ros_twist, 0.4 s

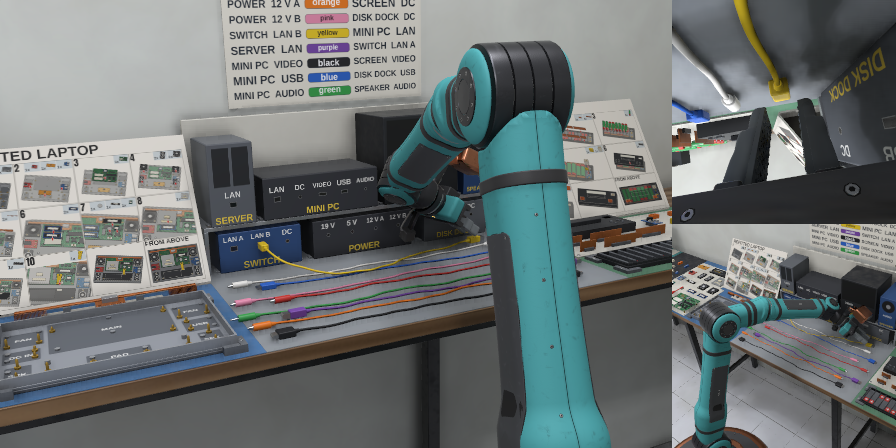R 756 -375 34, 13 -80 -58, 99 16 0, 23. Camera -426 499 415, 88 -42 -24, -44 -90 -4

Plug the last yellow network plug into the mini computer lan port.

twist: {linear: {x: 0.001, y: -0.013, z: -0.034}, angular: {x: -0.05, y: -0.01, z: 0.01}}
gripper: {position: 0.023}
